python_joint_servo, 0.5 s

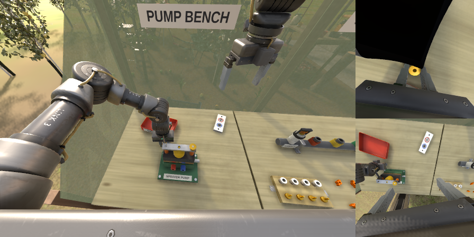R joints 146 23 -122 108 -68 46 157, 461 -200 429, 0 0 -100, 22 -98 0, 110. L joints 91 5 -125 99 -56 -4 2, 460 76 14, 0 0 -100, 0 100 0, 29. Torso joints 777. Base. Head 0 50. Camera 127 0 648, 64 0 -77, 0 -100 0
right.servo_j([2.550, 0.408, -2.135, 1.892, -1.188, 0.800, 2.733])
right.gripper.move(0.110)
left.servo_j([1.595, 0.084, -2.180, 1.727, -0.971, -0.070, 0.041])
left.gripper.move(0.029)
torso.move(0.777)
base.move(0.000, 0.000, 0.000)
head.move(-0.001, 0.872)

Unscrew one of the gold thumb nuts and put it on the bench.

right.servo_j([2.549, 0.407, -2.136, 1.890, -1.188, 0.800, 2.731])
left.servo_j([1.593, 0.083, -2.180, 1.716, -0.970, -0.057, 0.033])
left.gripper.move(0.046)
